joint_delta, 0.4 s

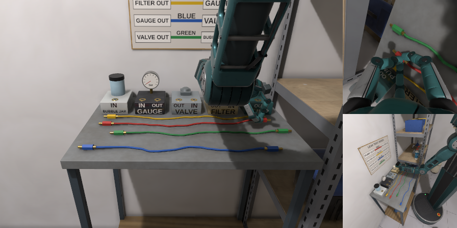R joints 43 23 63 -74 -89 -86, 261 -429 36, -38 -41 -83, 57 59 -56, 1, tips 0 -1 147, 11 6 152, -11 6 152. Torso joints 765. Base. Camera -38 253 384, 66 -61 -45, -68 -73 0

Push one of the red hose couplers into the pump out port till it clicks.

R533537572592440485503t500507496i478487484m522487484 B500500500
